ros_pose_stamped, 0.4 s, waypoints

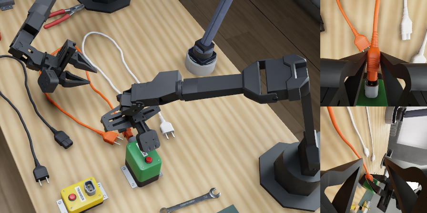R 383 -68 120, -70 52 -48, -51 10 86, 40. L 382 99 70, -3 -26 -97, -99 16 -1, 19. Camera 805 623 1039, -44 -43 -79, -77 63 10
right_pose: {position: {x: 0.3826, y: -0.0684, z: 0.1197}, orientation: {x: 0.469, y: -0.721, z: -0.477, w: 0.178}}
right_gripper: {position: 0.0396}
left_pose: {position: {x: 0.3822, y: 0.0994, z: 0.0704}, orientation: {x: 0.640, y: -0.757, z: 0.088, w: 0.098}}
left_gripper: {position: 0.0194}

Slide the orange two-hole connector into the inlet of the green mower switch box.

right_pose: {position: {x: 0.3826, y: -0.0684, z: 0.1196}, orientation: {x: 0.469, y: -0.721, z: -0.478, w: 0.177}}
left_pose: {position: {x: 0.3816, y: 0.1022, z: 0.0708}, orientation: {x: 0.641, y: -0.757, z: 0.084, w: 0.099}}
left_gripper: {position: 0.0147}
